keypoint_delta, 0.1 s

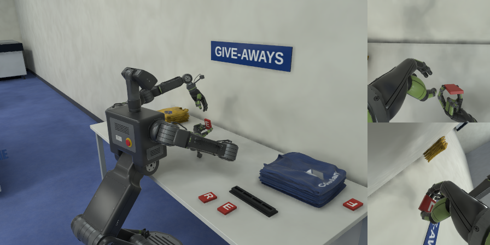R 132 690 1803, 79 -22 58, -58 8 81, 45, tips 16 19 124, 24 79 125, 7 78 125, -10 42 56, -22 42 51. L 105 589 1909, 14 76 -64, -55 -47 -69, 39, tips 15 -20 124, 24 -74 125, 6 -74 125, -10 -40 66, -22 -39 59. Base. Camera 828, -1 34 94, 100 3 0

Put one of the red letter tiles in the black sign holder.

R499506496476480527489486499t502521496i499488498m500490498r500500500l500500500 L500500500497498497502502503t500500500i500500500m500500500r500500500l500500500 B500500500
